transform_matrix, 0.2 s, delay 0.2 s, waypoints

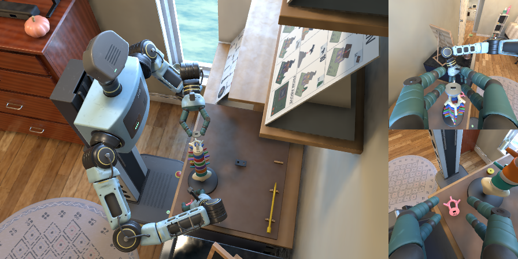R 370 -225 897, -51 30 -81, 50 87 0, 49, tips 19 -33 131, 19 32 131, -19 32 131, -19 -32 131. L 365 -59 1179, 29 -87 -41, -95 -31 0, 26, tips 19 21 131, 19 -21 131, -19 -23 132, -19 23 131. Base. Camera 589 -631 2257, -19 47 -87, 97 24 -8
right matrix: -0.700 0.501 -0.509 0.370 0.403 0.866 0.297 -0.225 0.590 0.003 -0.808 0.897; gripper: 0.049; thumb: 0.019 -0.033 0.131; index: 0.019 0.032 0.131; middle: -0.019 0.032 0.131; ring: -0.019 -0.032 0.131
left matrix: 0.131 -0.949 0.286 0.365 -0.385 -0.315 -0.867 -0.059 0.913 0.004 -0.407 1.179; gripper: 0.026; thumb: 0.019 0.021 0.131; index: 0.019 -0.021 0.131; middle: -0.019 -0.023 0.132; ring: -0.019 0.023 0.131
base: 0.000 0.000 0.000

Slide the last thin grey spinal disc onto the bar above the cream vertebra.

right matrix: -0.700 0.501 -0.509 0.370 0.402 0.866 0.298 -0.225 0.590 0.004 -0.807 0.897; index: 0.019 0.033 0.131
left matrix: 0.157 -0.918 0.365 0.370 -0.365 -0.397 -0.842 -0.084 0.918 -0.001 -0.397 1.176; thumb: 0.019 0.020 0.130; middle: -0.019 -0.005 0.126; ring: -0.019 0.005 0.125
